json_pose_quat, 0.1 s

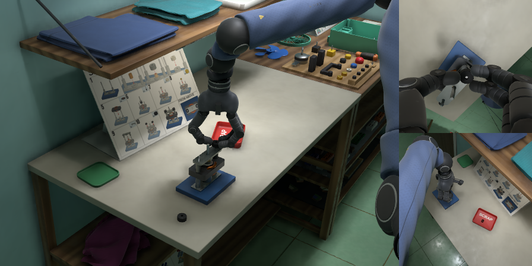R 467 -641 123, 0 0 -100, -100 7 0, 15, tips 0 -20 158, 15 18 160, -15 18 159. Base. Camera 592 629 904, -5 -86 -50, -100 4 3
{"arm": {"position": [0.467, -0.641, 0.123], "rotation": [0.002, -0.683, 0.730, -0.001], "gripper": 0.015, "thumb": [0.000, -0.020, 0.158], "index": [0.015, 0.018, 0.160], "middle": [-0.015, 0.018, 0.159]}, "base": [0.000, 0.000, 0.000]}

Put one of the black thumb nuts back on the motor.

{"arm": {"position": [0.467, -0.641, 0.118], "rotation": [0.002, -0.682, 0.731, -0.002], "gripper": 0.001, "thumb": [0.000, -0.017, 0.157], "index": [0.015, 0.012, 0.157], "middle": [-0.015, 0.014, 0.157]}}
